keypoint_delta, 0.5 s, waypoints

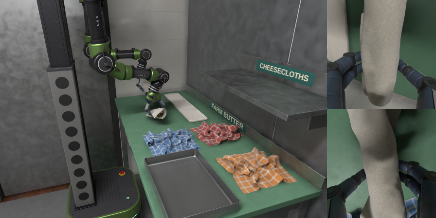R -47 543 1218, 16 98 6, 94 -17 31, 46, tips 0 -31 144, 12 33 146, -12 31 147. L -124 472 1522, 27 96 9, -91 29 -30, 49, tips 0 32 145, 12 -34 147, -12 -33 147. Base. Camera 1393, 0 39 92, 100 1 0

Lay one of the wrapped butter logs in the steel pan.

R504517502508497502479506493t500522493i500481496m500483496 L500499500513496504486505495t500476493i500520496m500519495 B500500500
